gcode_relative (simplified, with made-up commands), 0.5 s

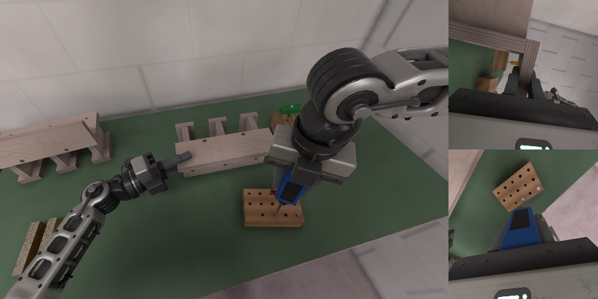R 299 -124 214, 1 0 -100, -34 -94 0, 42. L 415 98 139, 52 -86 0, -1 0 100, 18. Base. Head 0 50. Camera 117 0 534, 64 1 -77, 1 -100 0

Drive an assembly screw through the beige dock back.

T1 G91 G1 X6.2 Y-2.3 Z-13.1 A0.0 B0.0 C0.0 S31.7
T2 G91 G1 X0.0 Y0.0 Z0.0 A0.0 B0.0 C0.0 S0.2
